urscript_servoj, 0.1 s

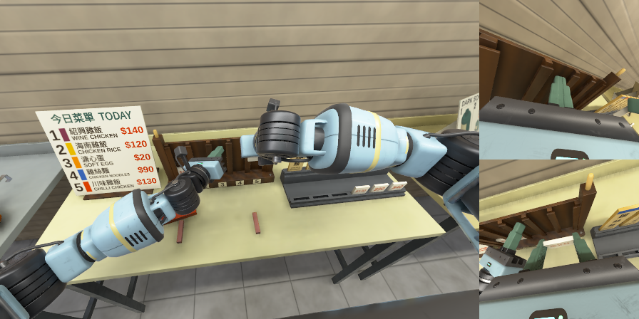R joints 103 32 -82 115 -136 89 80, 556 -104 1019, 67 0 -75, 0 -100 0, 51. L joints 69 25 -68 97 -22 -37 -86, 633 5 966, 88 -46 -10, -40 -85 34, 0. Torso joints 447. Base. Head -7 44. Camera 172 -9 1365, 71 -8 -69, -11 -99 0
servoj([1.8012, 0.5597, -1.4260, 2.0063, -2.3796, 1.5603, 1.3923]) # right
rq_move(137) # right
servoj([1.2075, 0.4277, -1.1936, 1.6915, -0.3824, -0.6510, -1.4955]) # left
rq_move(255) # left
set_torso([0.447])
set_base([0.000, 0.000, 0.0000])
set_head([-0.1135, 0.7681])

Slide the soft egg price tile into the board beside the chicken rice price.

servoj([1.8392, 0.4003, -1.4045, 1.8802, -2.3578, 1.6080, 1.3941]) # right
rq_move(163) # right
servoj([1.2074, 0.4288, -1.1939, 1.6926, -0.3817, -0.6510, -1.4957]) # left
set_base([0.000, 0.000, 0.0001])
